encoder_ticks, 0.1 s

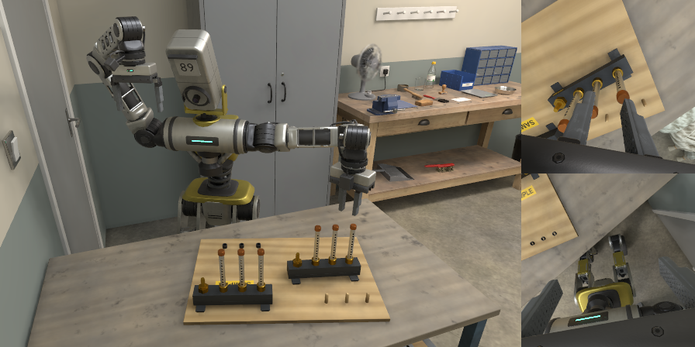R joints 164 18 -122 76 -25 110 -132, 324 -108 473, 0 0 -100, 0 -100 0, 110. L joints 130 79 -111 87 -84 108 -23, 385 496 223, 1 0 -100, 50 87 0, 30. Torso joints 401. Base. Camera 1322 394 770, -89 -14 -43, -15 99 -1
3912,2258,662,2908,1765,3294,548,110,3524,2951,791,3035,1095,3281,1789,30,401,0,0,2048

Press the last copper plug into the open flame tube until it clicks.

3911,2258,662,2908,1764,3294,548,110,3557,2969,822,3092,1111,3341,1838,60,401,0,0,2048
